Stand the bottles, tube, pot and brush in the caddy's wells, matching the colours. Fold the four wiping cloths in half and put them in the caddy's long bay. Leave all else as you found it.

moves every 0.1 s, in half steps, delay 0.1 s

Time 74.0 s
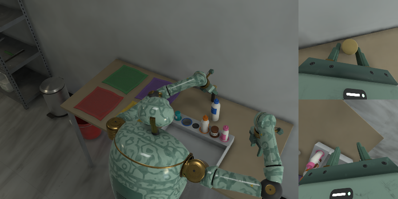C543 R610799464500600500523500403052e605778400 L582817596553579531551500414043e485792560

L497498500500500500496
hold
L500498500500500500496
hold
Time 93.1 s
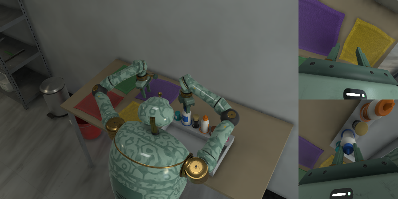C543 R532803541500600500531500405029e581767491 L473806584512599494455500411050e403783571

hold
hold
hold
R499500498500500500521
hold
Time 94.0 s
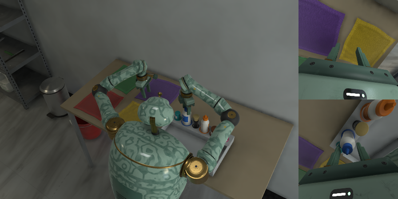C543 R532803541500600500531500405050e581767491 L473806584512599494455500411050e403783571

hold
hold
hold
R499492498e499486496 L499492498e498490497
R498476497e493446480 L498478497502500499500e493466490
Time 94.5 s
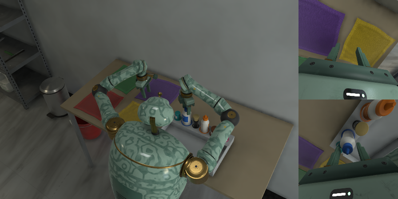C543 R532803541500600500531500405050e580766491 L473806584512599494455500411050e403782571

R498458494502500499500e485412469 L496460495e492446486
R498450494e481404467 L496448495e494438485
R499454498e478418474 L499452498e498440487
R501462502e479432478 L502464503e502448489
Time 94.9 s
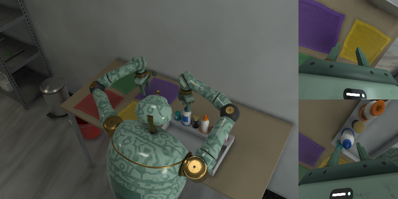C543 R531794540501600501531500405050e576747484 L473797583513599494455501411050e401769568

R501476502498500501500e484450485 L502478503e501464492
R501492502e490474493 Le499486496
Re496492498 L500502500
hold
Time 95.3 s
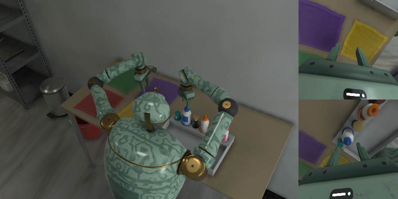C543 R531790541501600500531500405050e574740482 L473793584513599494455501411050e402765567

L500496500500500500500
hold
hold
B499504500
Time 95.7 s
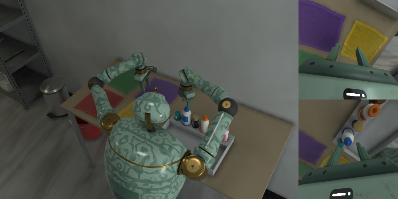C543 R532790541501600500531500405050e574739482 L473793584513599494455500411050e402765567

B496510500
R497498500 L496498498 B493516500
B491522500
B489528500
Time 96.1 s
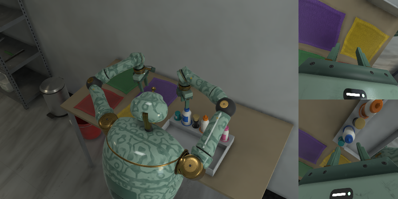C543 R526790542500600500531500405050e567739484 L468793585513599494455500411050e395765568

B488532500
B486536500
B484541500
B483544500
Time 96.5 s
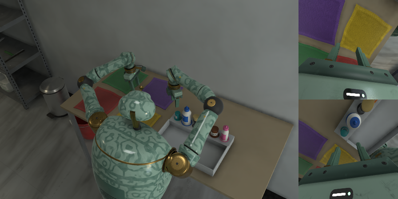C543 R511790546500600500531500405050e550740488 L452793589513599494455500411050e378765572

B482546500
B481547500
B481547500
B481547500
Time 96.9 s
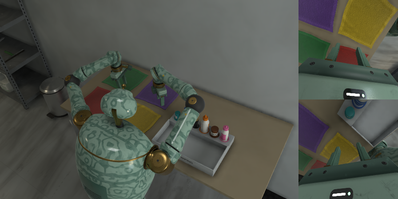C543 R489790551501600500531500405050e528740493 L431793594513599494455500411050e356765577

B482546500
B483544500
B484542500
B485538500
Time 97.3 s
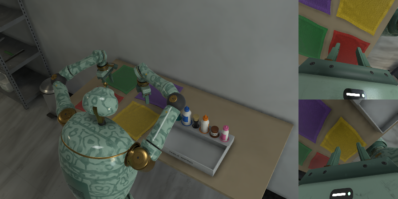C543 R468790556501600500531500405050e508740498 L409793599513599494455500411050e336765582

B486534500
B488529500
B490524500
B493518500
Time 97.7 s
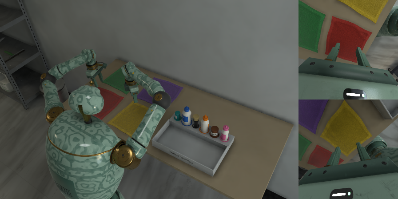C543 R453790559501600500531500405050e494739501 L394793602513599494455500411050e322765585

B495513500
hold
hold
hold
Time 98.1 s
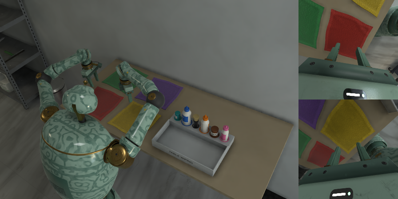C543 R448790560501600500531500405050e490739501 L389793603513599494455500411050e318765586

hold
hold
R502504496500504500500 L505504494
R510510493500510500500 L516510488501502502500
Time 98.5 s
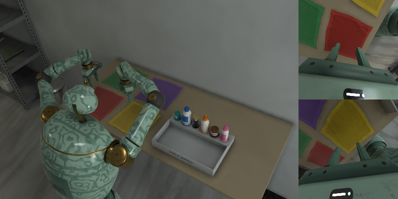C543 R448790560501600500531500405050e491740501 L390793603513599494455500411050e319765586

R513516491500516500500 L523514483501504502500
R513520488500520500500 L524516482501504502500
R517524485500522500500 L530520480502504503500
R523526483500526500500 L538524474502506503500
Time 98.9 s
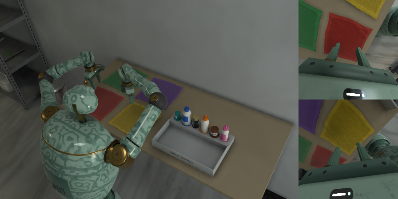C543 R451794558501600500518500402050e495742499 L395797600511599495453500412050e323766588

R524530482500530500500 L543528471502506503500
R523532481500532500500 L546532469502506503500
R525532479501532502500 L548534465502508503500
R525534479501532502500 L550534463502508503500
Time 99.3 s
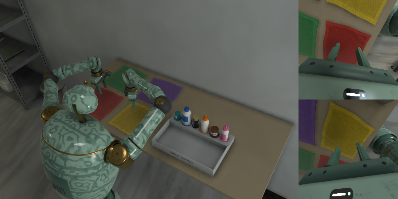C543 R457801554501600500495500400050e501747496 L405804593508600496448500414050e332768590

R526534481500532500500 L551534465502508503500
R526534481500532500500 L551536465502508503500
R526534481500532500500 L551536465502508503500
R526534478498532501500 L551536465502506503500
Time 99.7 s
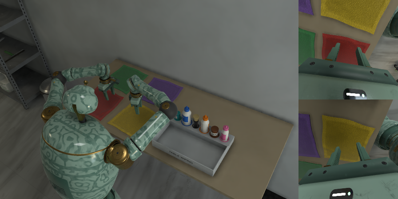C543 R462808551500600500474500404050e506751493 L415811587505600497444500417050e341770592

R525532479500532500500 L552534467504506505500
R523534481500532500500 L550534466504508505500
R521534482500532500500 L540540470504508502500
R519538486500528500500 L529546479503504500500
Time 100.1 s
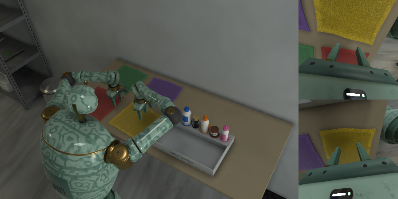C543 R467816546500600500450500413050e511756488 L426819579500600499439500420050e355773592

R515548489500518500500 L518548487500502500500
R510558490500508500500 L508546494
R504556495500502500500 L500540497
R500546497 L499532498e498532497
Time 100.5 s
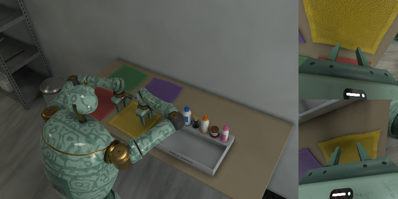C543 R471829544500600500438500422050e514765486 L431831576500600500438500422050e360781591

R499534498 L499524498
R499524498 L499516498
R500512500 L500508500
hold
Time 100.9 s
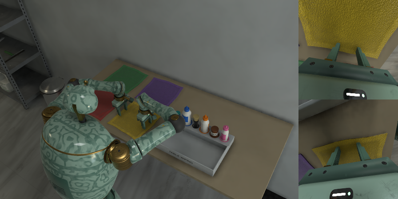C543 R471836544500600500438500422050e514768487 L431836576500600500438500422050e360785591

hold
L499498498
hold
R498502501 L501500502
R497506502 L504502505
R497508502 L504506505
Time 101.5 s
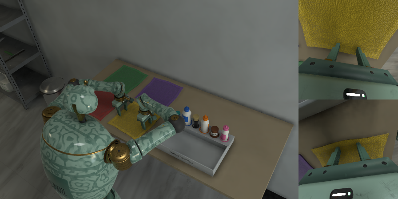C543 R471836544500600500438500422050e514769487 L431836576500600500438500422050e360786590

R498508501 L504506505
R498508501 L504506502
R499508498 L503506500
R499508498 L500506500
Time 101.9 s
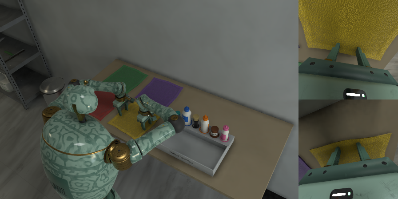C543 R471838545500600500438500422050e514770488 L432838577500600500438500422050e361787590

R499506498 L497506500
hold
hold
R500502500
R500504500500500500495 L499502498500500500495
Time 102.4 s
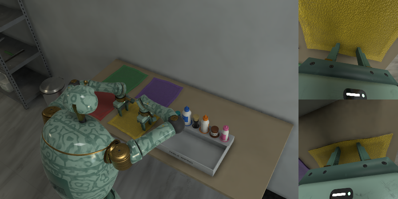C543 R471839544500600500438500422050e514770488 L432839577501600500438500422050e361787590

hold
hold
hold
R500502500500502500495 L498502501501500502496
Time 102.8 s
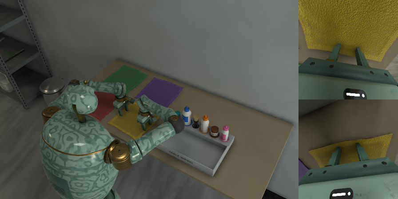C543 R471840544500600500438500422046e514770488 L432839577501600500438500422046e361787590

hold
R500502500500500500500
R500502500500500500496 L500502500500500500495
hold
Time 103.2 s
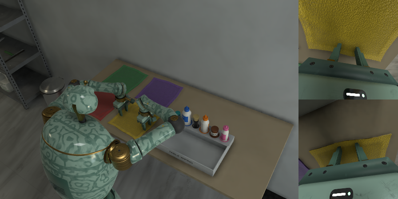C543 R471840544500600500438500422038e513770488 L432839577500600500438500422038e361787590

R500502500500500500495 L500502500500500500496
hold
R500502500500500500495 L500502500500500500495
hold
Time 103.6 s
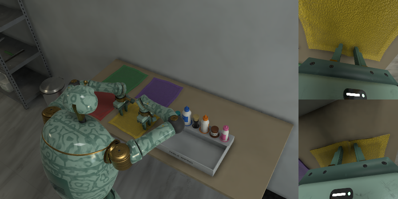C543 R471840544500600500438500422029e513770488 L432839577500600500438500422030e361787590

hold
hold
R502502499500500500496 L498502501500500500495
hold
L500502500
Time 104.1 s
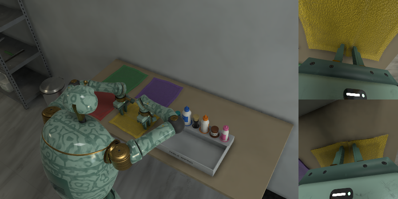C543 R471840544500600500438500422026e514770488 L432839577500600500438500422026e361787590

hold
R500502500500500500495 L500502500500500500496
hold
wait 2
R502502499502500499496 L500502500500500500495
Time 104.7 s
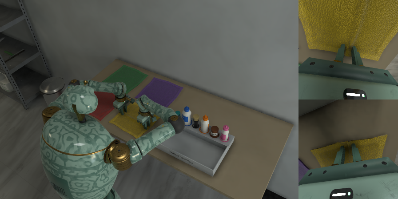C543 R471840544500600500438500422022e514770488 L432839577500600500438500422022e361787590

hold
hold
hold
R500502500500500500495 L497502500501500502496
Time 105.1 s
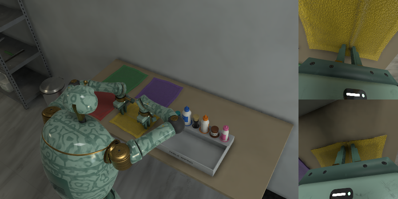C543 R471840544500600500438500422018e514770488 L432838577500600500438500422018e361787590

hold
hold
hold
R502502499500500500495 L500502500500500500495
hold
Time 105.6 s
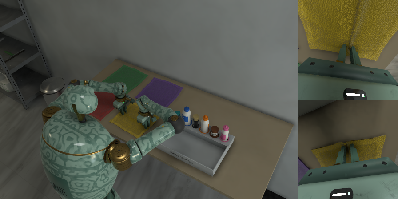C543 R471839544500600500438500422010e514770488 L432838577500600500438500422012e361787590

hold
hold
R500504500499502498497 L498502501500500500494
R500504500499502498497
R502504499500500500500
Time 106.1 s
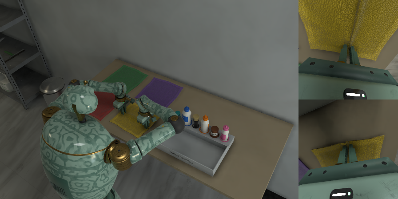C543 R470839544500600500437500422007e513770488 L432838577500600500437500422010e361787590

hold
L500502500500500500495
hold
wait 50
R502490499 L500490500
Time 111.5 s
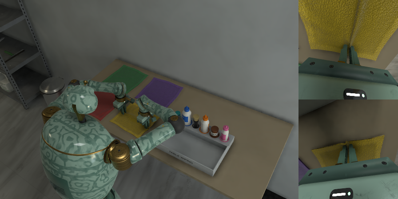C543 R470839544500600500438500422007e514770488 L432838577500600500437500422009e361787590

R502474499 L500474500
R500460500 L498460501
R500448500500500500490 L498450501
R501442502 L498444501
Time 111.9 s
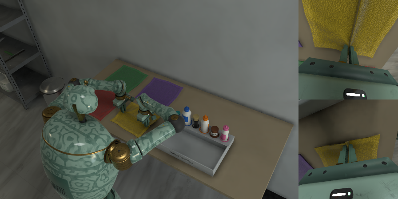C543 R471833544500600500438500422005e514766487 L432832577500600500437500422006e361782591

R502442503 L500442500501498502500
R505442506499498498500 L501442502501496502500
R508440507499496498500 L501442504500496500500
R506442508500496500500 L501442504500496500500
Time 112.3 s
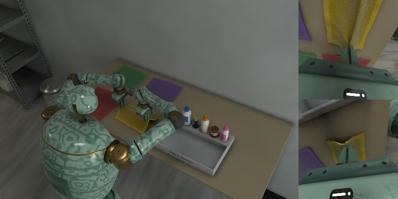C543 R471820546500600500439500421005e513758486 L433819578500600500439500421006e362772591

R506444508 L501444502
R509444509500498500500 L501444502500498500500
R509442509499496498500 L501444504500496500500
R506442508499496498500 L501442504501496502500
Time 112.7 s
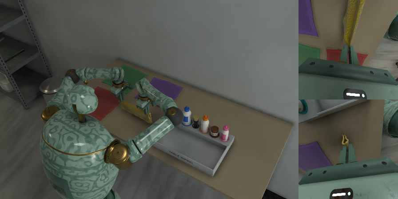C543 R473808548499600500440500420005e511751486 L433807578501600500440500420006e362763590

R506444508 L501442502501496502500
R508446507500498500500 L501446502500496500500
R508450507502496499500 L500452503
R505462506 L500462503500498500500e504482495
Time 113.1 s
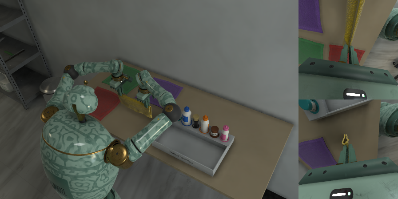C543 R474795550500600500442500418005e508744486 L433795579500600500442500418006e363754588

R502474503 L498474501
L500488500
R500496500 L500494500
hold
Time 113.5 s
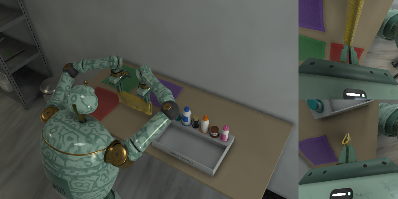C543 R475791551500600500443500418005e507742486 L434790579500600500443500418006e363753588

hold
R500500497
hold
hold
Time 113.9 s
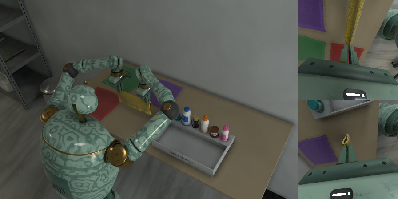C543 R475791551500600500443500418005e507742486 L434790579500600500443500418006e363753588

hold
hold
hold
hold
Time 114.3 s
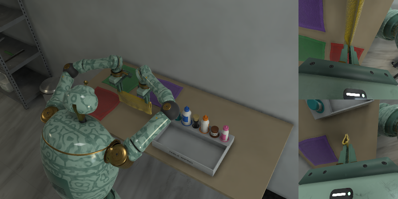C543 R475791551500600500443500418005e507742486 L434790579500600500443500418006e364753588

hold
hold
hold
hold
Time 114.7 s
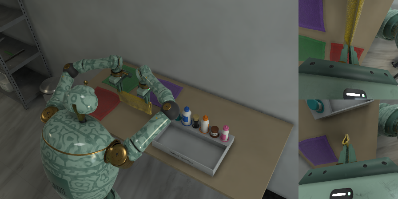C543 R475791551500600500443500418005e507742486 L434790579500600500443500418006e364753588

hold
hold
hold
hold
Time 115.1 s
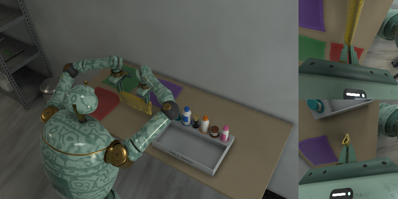C543 R475791551500600500443500418005e507742486 L434790579500600500443500418006e363753588

hold
hold
R501492502 L498494501
R502486503 L501486504
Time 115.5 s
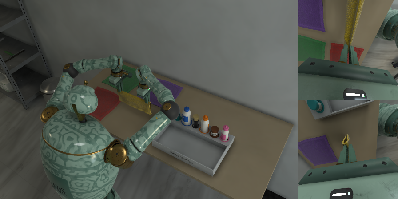C543 R475790551500600500443500418005e507742486 L434790579500600500443500418006e363753588

R505482504 L504482505
R505480504 L504480505
R502484503 L501482504
R502488503 L501488504
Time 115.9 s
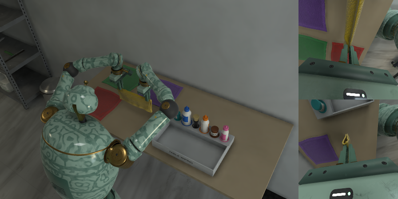C543 R476787552500600500443500418005e505740486 L434786580500600500443500418006e364750587

L500494503
R502496499
L499498498
hold
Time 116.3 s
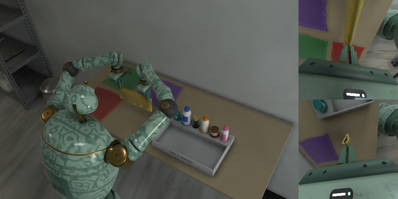C543 R476786552500600500443500418005e505740486 L435785581500600500443500418006e365750586

hold
hold
hold
hold
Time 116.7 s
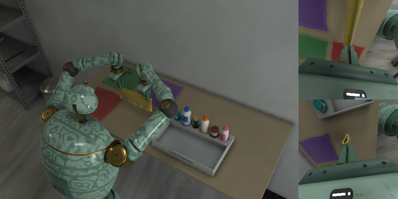C543 R476786552500600500443500418005e505740486 L435785581500600500443500418006e365750586

hold
B500498500
B500491500
B499482500
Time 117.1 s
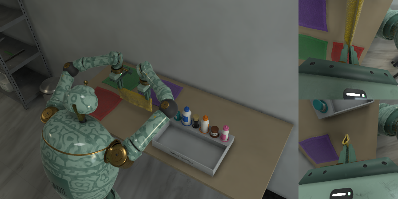C543 R477786552500600500443500418005e506740485 L435785580501600499443500418006e366750586

B499473500
B499466500
B499459500
R500500497 B499452500
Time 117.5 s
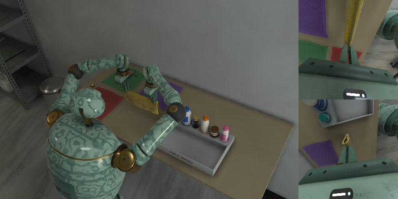C543 R489786543500600500443500418005e518740477 L447785571501600500443500418006e378750577

B498447501
B498442501
B498439500
B498437500
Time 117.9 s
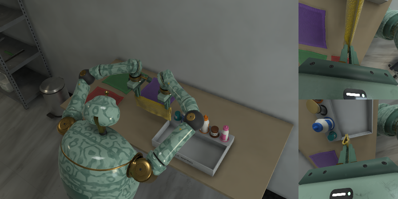C543 R509786528500600500443500418005e539740462 L468785556501600500443500418006e398750562

B498436500
B498437500
B498439500
B499441500
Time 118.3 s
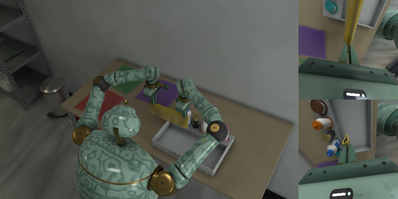C543 R532786511500600500443500418005e561740445 L491785540500600500443500418006e421750545

B499445501
B499451501
B499457500
R497498500499498498500 B499464500
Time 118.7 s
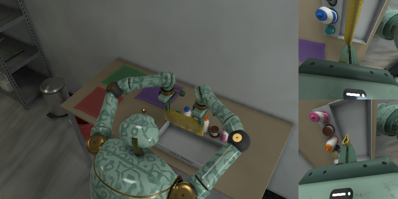C543 R550786499500600500443500418005e579740433 L509785527500600500443500418006e439750533

B499472500
R497498500 B499480500
B499488500
hold
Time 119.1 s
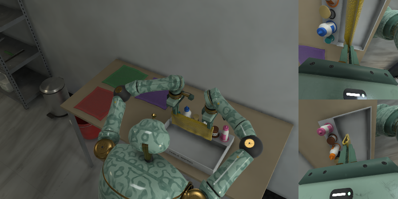C543 R558786493500600500444500417005e587740427 L516785521500600500443500418006e446750527

hold
hold
hold
hold
